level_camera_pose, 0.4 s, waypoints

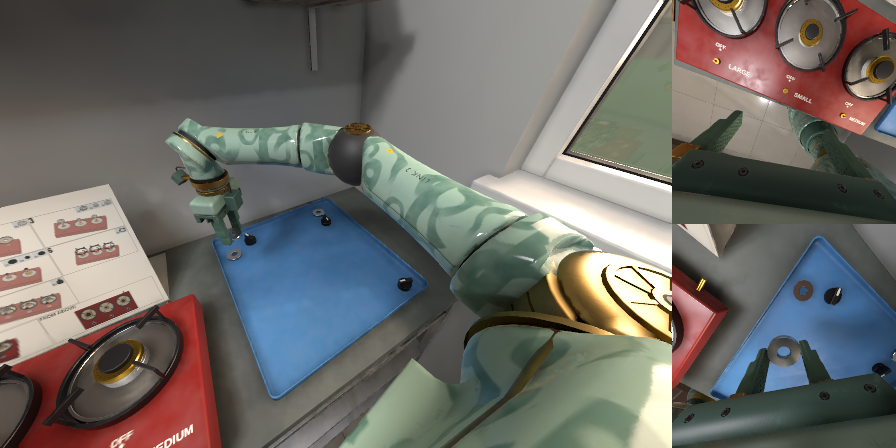R -251 361 399, 0 100 0, 9 1 100, 43. L -457 236 -96, 0 100 0, 76 0 65, 110. Base. Head -41 40. Camera 519, 0 64 77, 100 0 0
R437590350500600500509501600043 L386559226500600500576500565110 B500500500 E500500

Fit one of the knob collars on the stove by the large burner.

R437590349500600500509500600033 B486540621
